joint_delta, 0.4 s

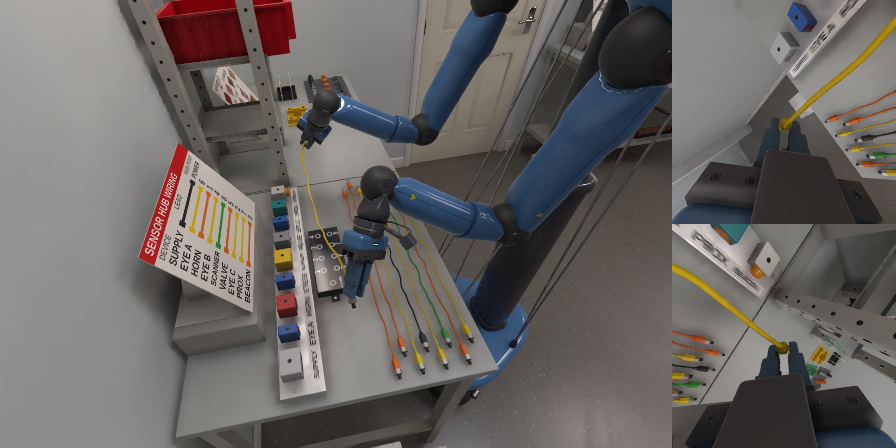R joints 0 16 104 -32 -98 -62, 575 -331 240, 29 -52 -80, 69 -46 56, 16. L joints -9 9 112 -37 -99 -60, 539 273 240, 37 54 -76, -71 -37 -60, 16. Torso joints 817. Base. Camera 598 640 814, -7 -70 -71, -98 17 -7

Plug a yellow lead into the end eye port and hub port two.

R516537487592538617484 L499491554572514625484 B500500500
